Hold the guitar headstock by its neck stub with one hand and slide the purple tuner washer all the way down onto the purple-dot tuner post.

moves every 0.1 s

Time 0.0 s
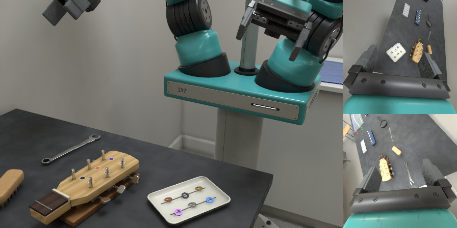C525 R438537463453556431432528568094 L545540417456548424410471533094

hold
R498500496501501501500 L498501497500499500500
R494500489 L495502493500497500494
R489502478503503502500 L490504487501494500500
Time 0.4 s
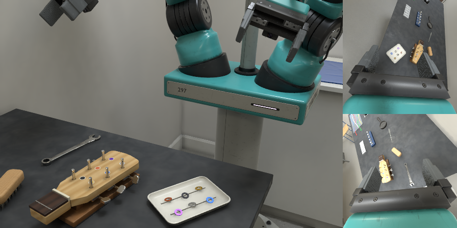C525 R436537459452556433433526570094 L544541414459548423409471530088

R485503468505505504497 L486506482501492500493
R484507460507505504500 L482510477501490499500
R484509456509505503500 L478514474502488499494
R485513453510505502500 L475518474503486498500
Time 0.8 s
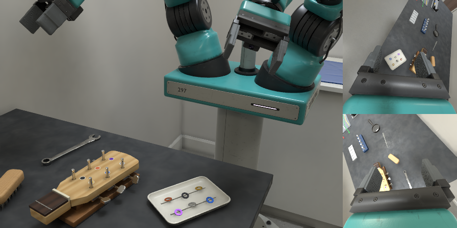C525 R429540441444561444438514577091 L535546404472551419405471514075

R488515452511504502497 L476520477504486498494
R492519454512503500500 L476522480504486498500
R497522454513502498500 L476525482504486497494
R501525455513500496500 L476527486505487496500
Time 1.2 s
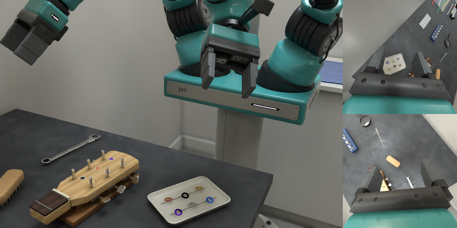C525 R426547424442569458442501581088 L526555397490556418403475494063

R505526456513499495496 L477528489506488497494
R509528457512497493500 L477530492507488497500
R513529458511495492500 L477531495507488496494
R516530460511493491500 L477533498508489496500
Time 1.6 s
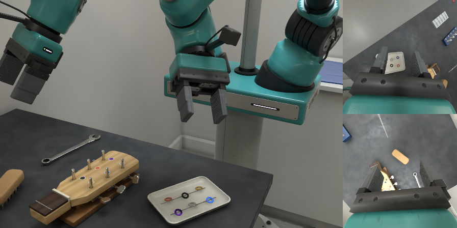C525 R431561403453583471437491577084 L514569393511565425406483472051

R520531461511492489500 L477534501509489496494
R523529464509491488500 L478534503509489496500
R525528465507489488496 L477534506509490496497
R524524470505489489500 L481531507508492497500
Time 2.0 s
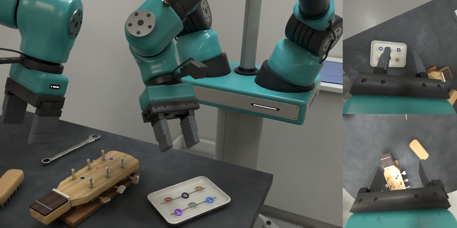C525 R441573387473594478425494566080 L504584395526574438411494456042

R523522475504490490500 L483526507507494497500
R518516482502492492500 L488519506506495498500
R512510488501494494500 L492513504504497499500
R506504494 L496507502
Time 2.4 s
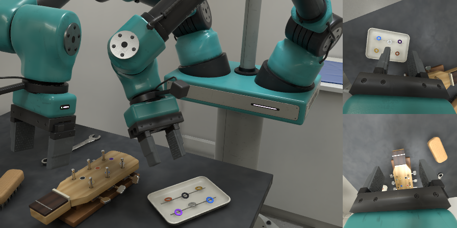C525 R448579380485597479418500557080 L500592397532577445413500450042

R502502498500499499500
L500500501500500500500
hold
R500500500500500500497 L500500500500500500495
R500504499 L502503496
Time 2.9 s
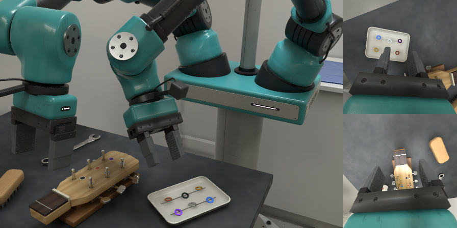C525 R448579380486597479418500557079 L500592398532577445414500450042

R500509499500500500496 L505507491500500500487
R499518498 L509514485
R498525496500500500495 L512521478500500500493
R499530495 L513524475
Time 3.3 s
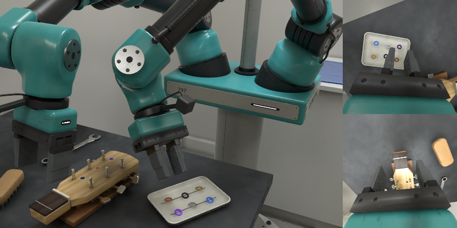C525 R447587379486597479418500557068 L503598391532577445414500450021

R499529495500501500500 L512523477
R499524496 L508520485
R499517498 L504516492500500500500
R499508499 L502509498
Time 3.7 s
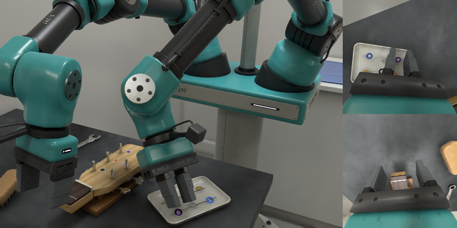C525 R447597377486597479418500557068 L507606384532577445414500450021

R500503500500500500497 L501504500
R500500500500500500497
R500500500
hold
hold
